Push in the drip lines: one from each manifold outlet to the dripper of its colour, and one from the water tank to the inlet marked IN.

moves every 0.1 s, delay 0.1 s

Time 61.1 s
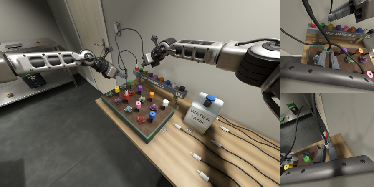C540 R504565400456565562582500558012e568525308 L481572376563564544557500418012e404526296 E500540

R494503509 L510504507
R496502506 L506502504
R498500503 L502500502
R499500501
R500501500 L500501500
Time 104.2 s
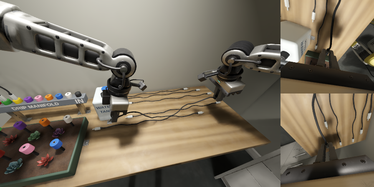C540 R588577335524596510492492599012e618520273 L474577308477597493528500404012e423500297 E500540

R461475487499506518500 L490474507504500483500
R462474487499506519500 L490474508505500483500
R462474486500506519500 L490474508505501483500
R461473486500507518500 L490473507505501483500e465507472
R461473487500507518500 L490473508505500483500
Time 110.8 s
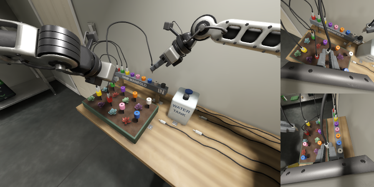C540 R512550359439572533547499588012e599516293 L473555340514572569597506475012e397502283 E500540

R483506526502504503500 L506510512504481498500
R483507527502504504500 L506511513503481498500
R482511528502504504500 L507515514503481498500
R482515529502504503500 L508518514504482498500
R482518529502504503500 L507521513504484498500
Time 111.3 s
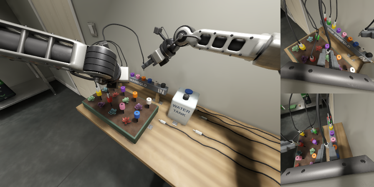C540 R502556374438567540553499585012e588521301 L476562347491567574599503510012e414503295 E500540

R483518527501504503500 L507521511503486498500e529509517
R488514520501503502500 L505516508502490498500
R493508512 L503510505501494499500
R497503505 L501505502500497500500
hold
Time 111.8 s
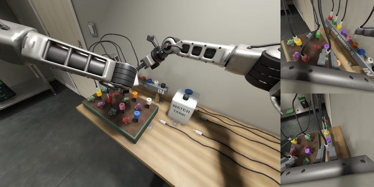C540 R497562383437565543557500582012e579526305 L478570351480564574597500526012e423507301 E500540

hold
hold
R497502502 L499501504
R493504505 L498504508
R487508508500500501500 L496508514
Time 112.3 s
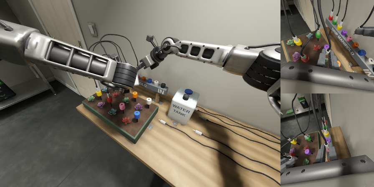C540 R496563384437565543557500582012e578526305 L478570352480565574597500526012e423507301 E500540

R485510511 L494510518501500499500
R484509511 L494508519
R486506510 L495506517
R490503507 L497503511
R495501504 L499501507
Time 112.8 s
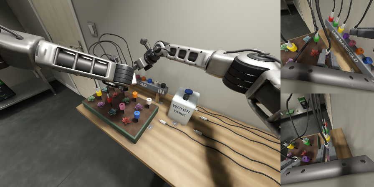C540 R488567389437564543557500582012e567530308 L476574361480564574597499526012e422512302 E500540

R498500502
L500501501
R500502500 L500502500
R500505500 L500504499
R501508500 L500508499499500500500
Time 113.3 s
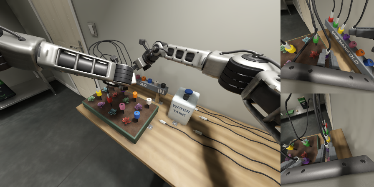C540 R487568390437564543557500582012e566531308 L475575362480564574597499526012e422512302 E500540

R500510500500500499500 L500511500
R500510500 L500510500498500500500
R500512500498500498500 L500512500
hold
hold
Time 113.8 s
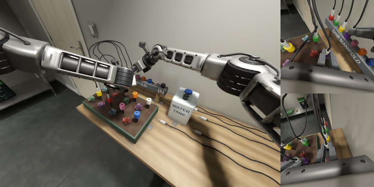C540 R487570390437564544557500582012e565532309 L476577363480564574596499526012e423514303 E500540

R501513499498500498500 L500513500e502502501
R501518499 L500517499496500499500
R501522499497500497500 L500521499495501499500
R501525499496499496500 L501524499494501499500
R502528499495499495500 L501527498493501499500
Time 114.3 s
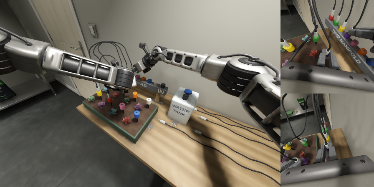C539 R487570391437563546558499582012e566533310 L475578363480563575597499526012e423514304 E500540

R502531499494499494500 L501530498492501499500
R502528498 L501528498
hold
hold
R501523499495499496500 L501522498
R501518499495499497500 L501517499494501499500
